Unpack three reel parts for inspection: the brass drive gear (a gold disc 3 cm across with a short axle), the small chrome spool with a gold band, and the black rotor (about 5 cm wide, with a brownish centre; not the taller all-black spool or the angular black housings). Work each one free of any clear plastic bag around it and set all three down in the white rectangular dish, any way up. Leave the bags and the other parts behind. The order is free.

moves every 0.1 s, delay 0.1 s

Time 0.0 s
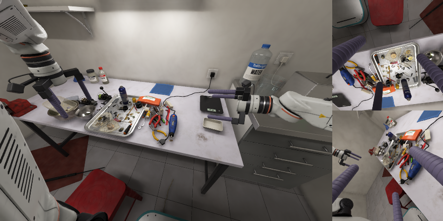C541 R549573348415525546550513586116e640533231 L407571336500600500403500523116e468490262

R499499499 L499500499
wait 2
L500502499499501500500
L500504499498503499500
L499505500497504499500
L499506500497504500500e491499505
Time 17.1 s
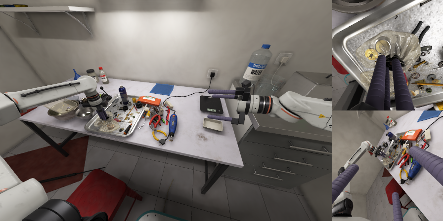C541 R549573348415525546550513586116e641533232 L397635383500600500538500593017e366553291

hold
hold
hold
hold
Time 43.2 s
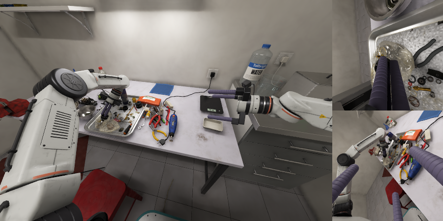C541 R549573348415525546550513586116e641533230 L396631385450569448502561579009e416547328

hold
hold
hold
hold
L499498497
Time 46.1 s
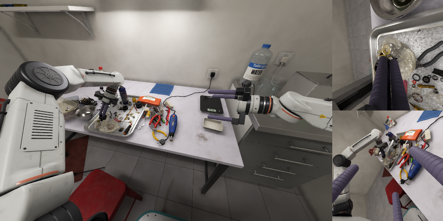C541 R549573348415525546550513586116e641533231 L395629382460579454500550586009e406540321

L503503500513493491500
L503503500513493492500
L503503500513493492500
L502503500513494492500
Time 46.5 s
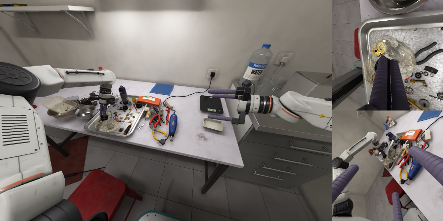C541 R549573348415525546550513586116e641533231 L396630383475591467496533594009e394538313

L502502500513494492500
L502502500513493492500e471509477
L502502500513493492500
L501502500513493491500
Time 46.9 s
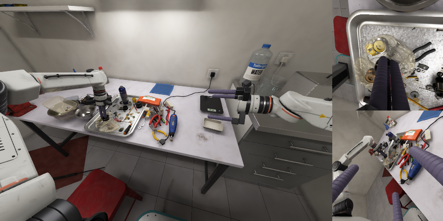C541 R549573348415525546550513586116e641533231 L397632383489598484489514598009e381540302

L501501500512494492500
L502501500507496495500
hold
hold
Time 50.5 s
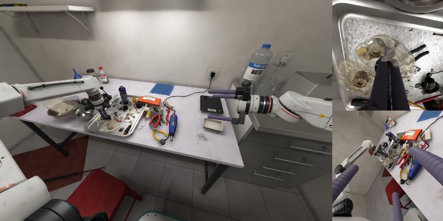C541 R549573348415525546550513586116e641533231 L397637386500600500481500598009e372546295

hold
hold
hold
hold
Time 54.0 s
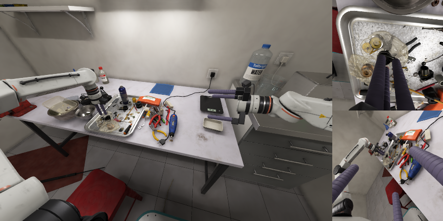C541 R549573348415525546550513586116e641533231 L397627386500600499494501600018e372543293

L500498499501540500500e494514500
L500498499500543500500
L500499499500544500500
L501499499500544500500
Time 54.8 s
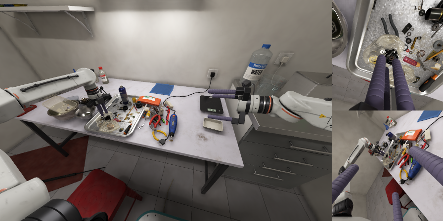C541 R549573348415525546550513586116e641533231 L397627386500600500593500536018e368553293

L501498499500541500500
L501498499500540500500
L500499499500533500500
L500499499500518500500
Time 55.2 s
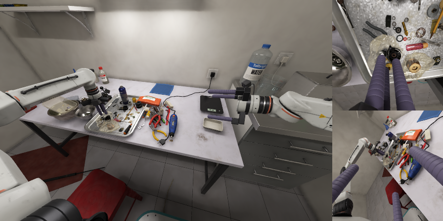C541 R549573348415525546550513586116e641533231 L397627386500600500597500476018e366557292

hold
hold
L505501498493499497516
L511503497486499494500
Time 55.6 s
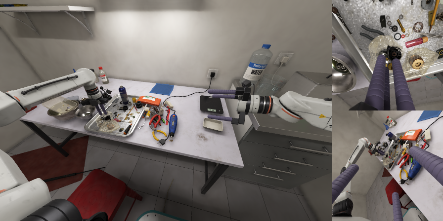C541 R549573348415525546550513586116e641533231 L398627386501600499594499467018e366557293

L514503498484499493500
L514503498484498492500
L512503498484498492500
L510503497485499493500
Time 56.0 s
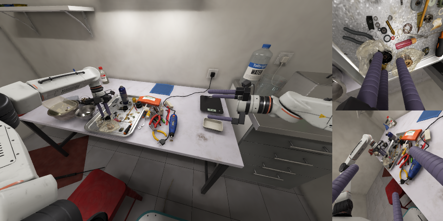C541 R549573348415525546550513586116e641533231 L403629385512596474594480472034e376553304

L508504498491500496500
L505505499497500499500
L502506499
L500506499
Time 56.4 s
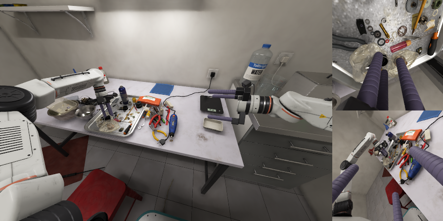C541 R549573348415525546550513586116e641533230 L406632385517592463593473475034e384554312

L500506499
L500507499
L500507498
L500507498
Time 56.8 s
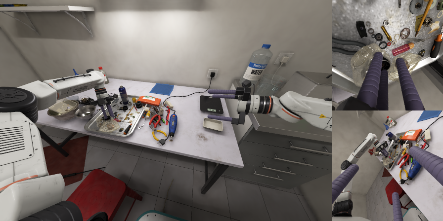C541 R549573348415525546550513586116e641533231 L406635385517592464593473475034e384555312

L500506499
L500506499
L500504499
hold
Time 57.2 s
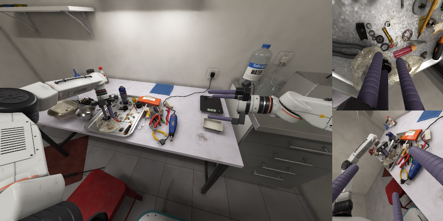C541 R549573348415525546550513586116e641533231 L406637385517592464593473475033e384556313

hold
L499503498
hold
hold
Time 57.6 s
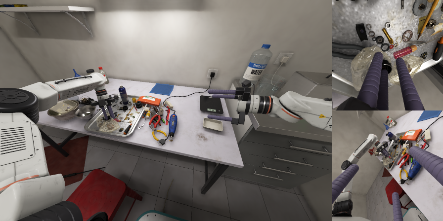C541 R549573348415525546550513586116e641533231 L406637386517592464593473475033e384556313

hold
hold
hold
hold
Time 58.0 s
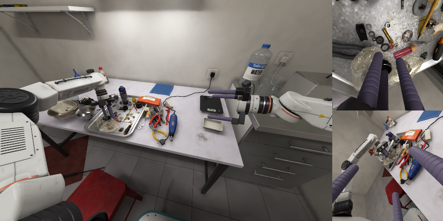C541 R549573348415525546550513586116e641533231 L406637386517592464593473475033e384556313

hold
hold
hold
hold
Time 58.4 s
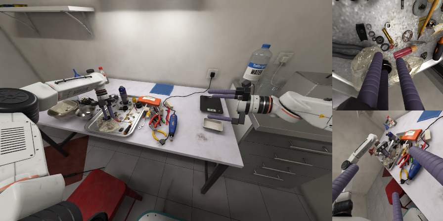C541 R549573348415525546550513586116e640533231 L406637386517592464593473475033e384556313

hold
hold
hold
hold
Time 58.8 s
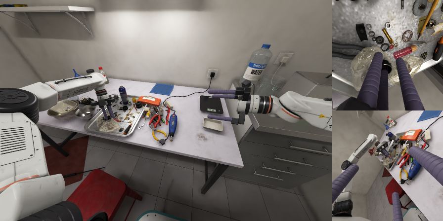C541 R549573348415525546550513586116e640533231 L406637386517592464593473475033e384556313

hold
hold
hold
hold
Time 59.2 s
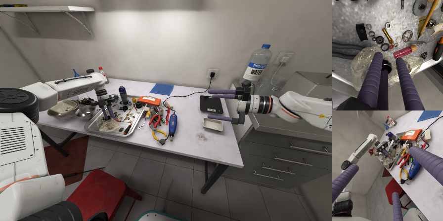C541 R549573348415525546550513586116e640533231 L406637386517592464593473475033e384556313

hold
hold
hold
hold
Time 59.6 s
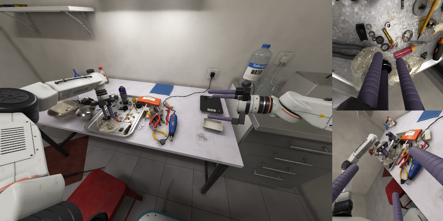C541 R549573348415525546550513586116e640533231 L406637386517592464593473475033e384556313

hold
hold
L499498498502500500500
L499493499504499501500
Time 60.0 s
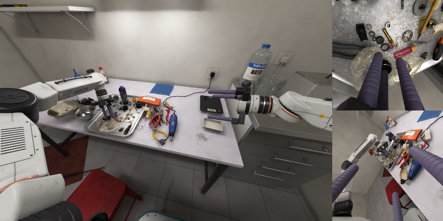C541 R549573348415525546550513586116e640533231 L406637386517592465593473475034e383556313

L500490501506498502500
L501490501508496504500e489498489
L501493502509493506500
L501495503510490507500
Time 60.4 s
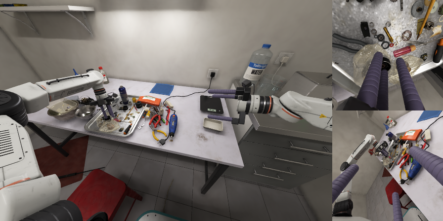C541 R549573348415525546550513586116e641533231 L406634386514596475595480477034e379554308

L501495503510489508500
L501495502511489508500
L501495503511489508500
L501494503510490507500
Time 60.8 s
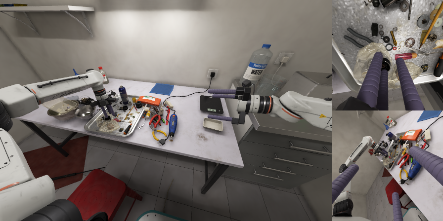C541 R549573348415525546550513586116e641533231 L406633388507599490599492489034e373553301

L501496501506494504500
hold
hold
hold
hold
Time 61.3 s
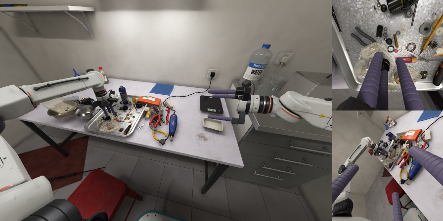C541 R549573348415525546550513586116e641533231 L406632389501600500600499498034e371552298

L503499501500498501478
L505500502500496501500
L507500503500496500500
L506500502500496500500
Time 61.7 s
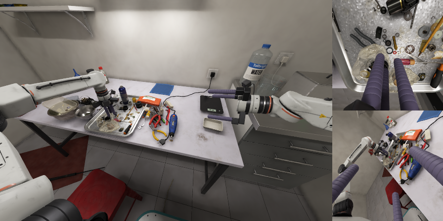C541 R549573348415525546550513586116e641533231 L407632389500600500600500501025e373551299

L503499501
L501499500501499500500
hold
hold
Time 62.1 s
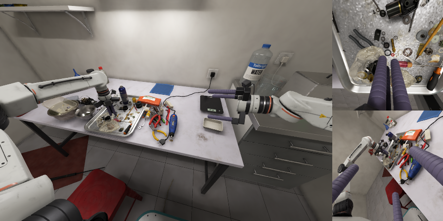C541 R549573348415525546550513586116e641533231 L409632390500600500600500505012e374550300

L499502499499497493500
L499505500498494486500
L498507500498493483500
L498505500498493484500
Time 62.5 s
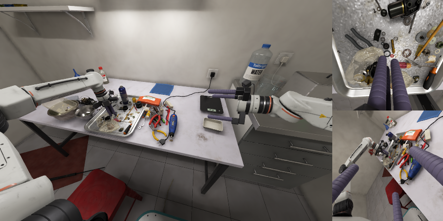C541 R549573348415525546550513586116e641533231 L408634391513599498599487511012e372553299

L499502499499495490500
hold
L501499499500500500500
hold
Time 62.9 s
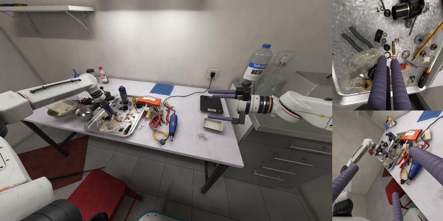C541 R549573348415525546550513586116e641533231 L408635391525597498595475517012e370557297

hold
L500501499
L500503499
L501504499
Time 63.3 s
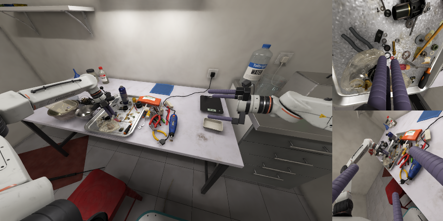C541 R549573348415525546550513586116e641533231 L408636391525597498596476516012e370557298

L501504499
L500505499
L500505499
L500505499
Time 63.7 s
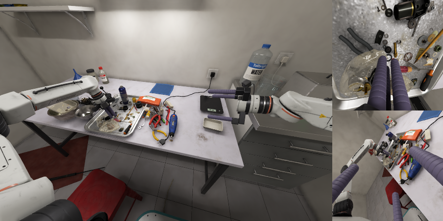C541 R549573348415525546550513586116e641533231 L408638391525597498596476516012e370557298

L500505498
L500506498
L500506499
L500505499
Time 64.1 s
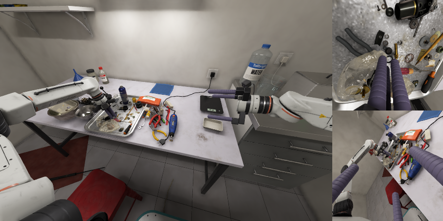C541 R549573348415525546550513586116e641533231 L408640391525597498596476516012e370558298

L499499499
hold
L500499499
hold
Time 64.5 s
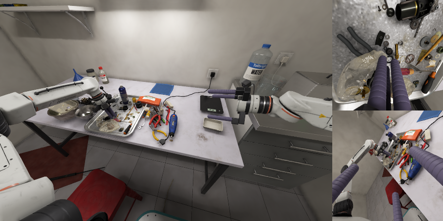C541 R549573348415525546550513586116e641533231 L408640391525597498596476516012e370558298

hold
hold
L500500498
L500501498
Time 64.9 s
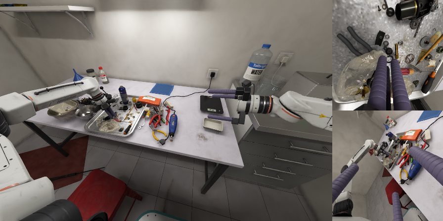C541 R549573348415525546550513586116e641533231 L408640391525597498596476516012e370558298

L500501499
hold
hold
hold
L500501497500504500516
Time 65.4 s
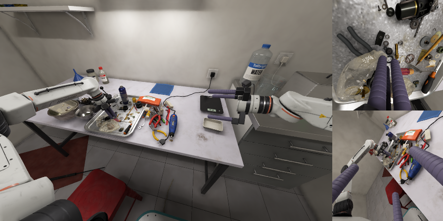C541 R549573348415525546550513586116e641533231 L408640391525597498596476516012e370558298

L500501496500508500500
L501501495500510501500
L500501495500510501500
L500501495500509500500
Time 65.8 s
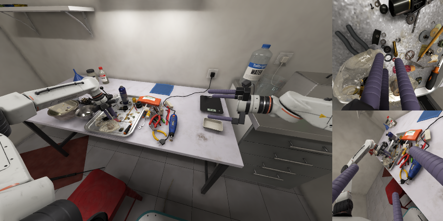C541 R549573348415525546550513586116e641533231 L408640390524597496597476505027e370558299

L501501495500508500500
L501501496500506500500
hold
hold
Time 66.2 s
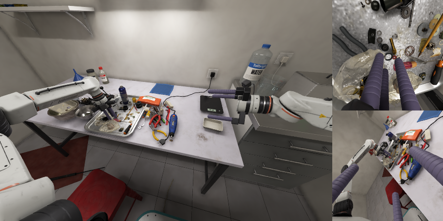C541 R549573348415525546550513586116e641533231 L408640389523597494597477495028e370558299

hold
hold
hold
hold
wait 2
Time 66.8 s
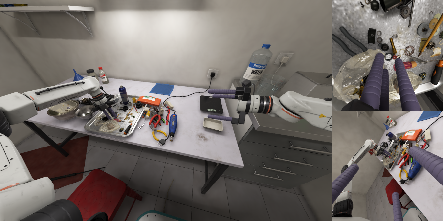C541 R549573348415525546550513586116e641533231 L408640389523597494597476495028e370558299

hold
hold
hold
hold
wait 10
